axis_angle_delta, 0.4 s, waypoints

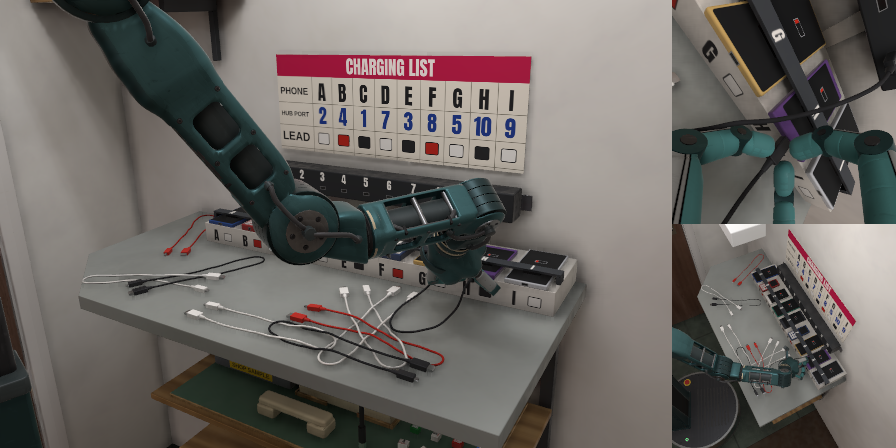R 644 -8 55, 74 25 -62, 59 -69 42, 17, tips 0 -18 136, 13 7 135, -15 9 136. Base. Camera -128 -645 491, 57 76 -33, 79 -61 -3

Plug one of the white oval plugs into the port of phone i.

position: -0.5 -0.2 0.3; rotation: 0.65 0.60 0.47 0.1; gripper: 2.3; thumb: 0.0 -0.2 0.0; index: 0.4 0.3 0.1; middle: -0.1 0.1 0.1
